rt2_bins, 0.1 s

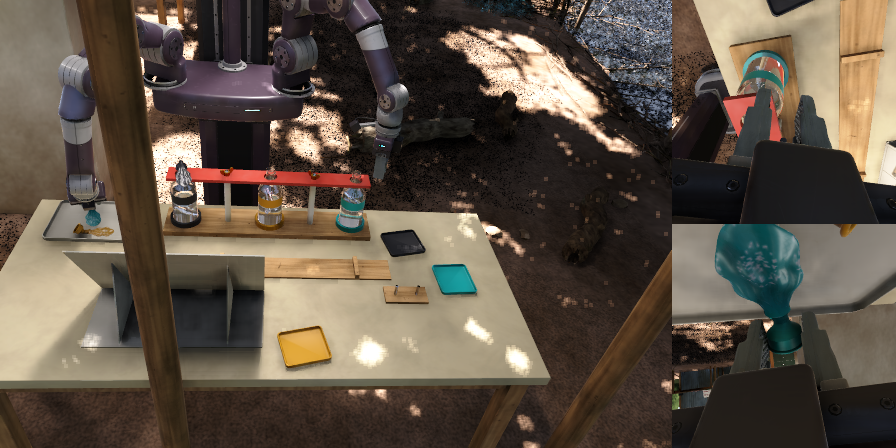R 236 -404 46, -64 -20 -74, 29 -96 1, 31. L 324 433 249, 0 0 -100, 94 -35 0, 24. Base. Camera 1590 124 1071, -77 12 -62, 8 99 10

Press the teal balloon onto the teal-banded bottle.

0 128 131 140 128 128 128 255 128 128 128 128 128 128 191 128 128 128
